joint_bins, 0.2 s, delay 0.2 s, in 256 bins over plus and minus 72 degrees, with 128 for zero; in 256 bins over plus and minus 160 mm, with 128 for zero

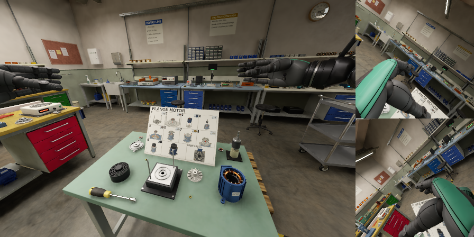R joints 67 45 -23 102 -92 47 -109, 569 -117 518, 9 99 -8, 99 -8 11, 96, tips 15 -12 123, 21 106 124, 4 106 125, -13 107 122, -28 104 102. L joints 24 42 50 137 62 -80 79, 403 382 509, 79 -60 -15, -62 -75 -24, 96, tips 15 12 123, 21 -106 124, 4 -106 125, -13 -107 122, -28 -104 102. Torso joints 246. Base. Head 10 17. Camera 148 16 533, 90 17 -41, 18 -98 -2

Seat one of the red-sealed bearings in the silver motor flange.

128 128 128 129 128 128 128 255 128 128 128 128 128 128 128 128 128 128 128 128 128 128 128 128 128 128 128 128 128 128 255 128 128 128 128 128 128 128 128 128 128 128 128 128 128 128 128 150 170 126 128 128
